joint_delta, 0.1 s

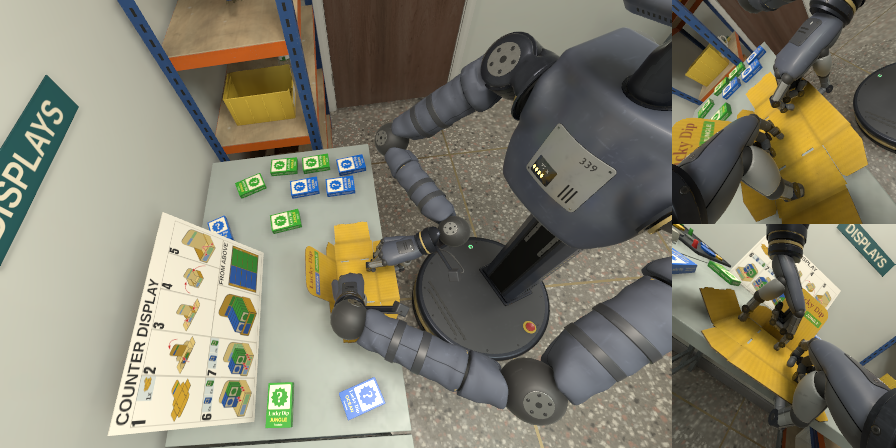R joints 40 28 -92 119 -21 -105 99, 435 -83 3, 40 -10 -91, 88 -23 41, 28, tips 16 17 107, 16 76 107, 6 44 74, -10 40 66, -22 39 60. L joints 60 11 -70 66 89 -73 -65, 527 -35 18, 2 4 -100, 33 94 5, 51, tips 15 -1 125, 15 -92 126, 6 -43 75, -10 -40 66, -21 -39 59. Torso joints 687. Base. Camera 590 194 829, -11 -49 -87, -91 39 -11

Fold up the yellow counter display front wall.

R523504519519529488482499t500500500i500500500m500500500r500500500l500500500 L499496494494492502502502t500500500i500496499m500500500r500500500l500500500 B500500500
